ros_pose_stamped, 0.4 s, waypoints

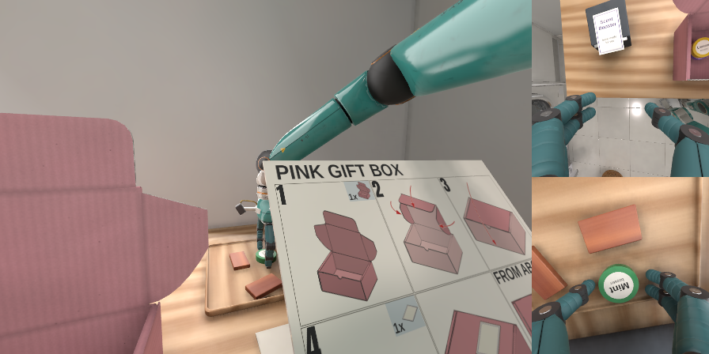R 519 -385 22, 3 3 -100, 82 -57 0, 70, tips 0 -44 146, 12 43 147, -12 43 146. L 422 311 220, 28 6 -96, -49 -85 -20, 68, tips 0 43 145, 12 -42 147, -12 -43 147. Base. Head -43 5. Camera 174 -62 267, 73 -68 -9, -68 -73 0
right_pose: {position: {x: 0.5192, y: -0.3850, z: 0.0217}, orientation: {x: -0.887, y: -0.461, z: -0.019, w: 0.009}}
right_gripper: {position: 0.0696}
right_thumb: {thumb_x: 0.0000, thumb_y: -0.0441, thumb_z: 0.1456}
right_index: {index_x: 0.0115, index_y: 0.0427, index_z: 0.1466}
right_middle: {middle_x: -0.0115, middle_y: 0.0426, middle_z: 0.1462}
left_pose: {position: {x: 0.4215, y: 0.3110, z: 0.2205}, orientation: {x: -0.953, y: 0.267, z: -0.126, w: 0.067}}
left_gripper: {position: 0.0679}
left_thumb: {thumb_x: 0.0000, thumb_y: 0.0429, thumb_z: 0.1455}
left_index: {index_x: 0.0115, index_y: -0.0416, index_z: 0.1467}
left_middle: {middle_x: -0.0115, middle_y: -0.0426, middle_z: 0.1466}
base: {forward: 0.0000, left: 0.0000, turn_left: 0.000}
head: {pan: -0.751, tilt: 0.095}

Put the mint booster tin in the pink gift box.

right_pose: {position: {x: 0.5193, y: -0.3850, z: 0.0215}, orientation: {x: -0.887, y: -0.462, z: -0.018, w: 0.012}}
right_gripper: {position: 0.0464}
right_thumb: {thumb_x: 0.0000, thumb_y: -0.0318, thumb_z: 0.1456}
right_index: {index_x: 0.0115, index_y: 0.0305, index_z: 0.1466}
right_middle: {middle_x: -0.0115, middle_y: 0.0302, middle_z: 0.1467}
left_pose: {position: {x: 0.4223, y: 0.3105, z: 0.2204}, orientation: {x: -0.953, y: 0.267, z: -0.126, w: 0.067}}
left_gripper: {position: 0.0682}
left_thumb: {thumb_x: 0.0000, thumb_y: 0.0431, thumb_z: 0.1455}
left_index: {index_x: 0.0115, index_y: -0.0419, index_z: 0.1467}
left_middle: {middle_x: -0.0115, middle_y: -0.0423, middle_z: 0.1466}
base: {forward: 0.0000, left: 0.0002, turn_left: 0.000}
